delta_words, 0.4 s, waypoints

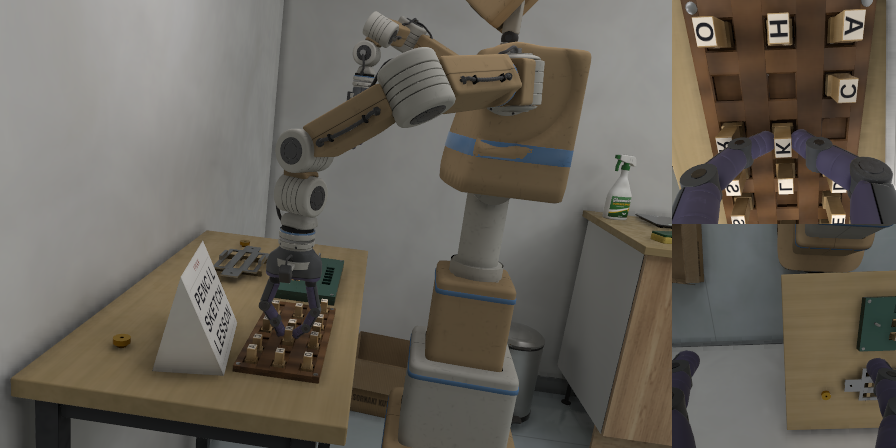R 73 135 1583, 0 100 0, -16 0 -99, 126, tips 0 -74 146, 0 74 147. L -38 406 904, 0 100 0, -100 0 9, 10, tips 0 13 146, 0 -14 146. Base. Camera 443, 2 23 97, 99 -11 0

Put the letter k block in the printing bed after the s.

R right 0 tipaway 0 L right 5 up 48 away 58 tipaway 0 close 10t500495499i500506498 B500500500
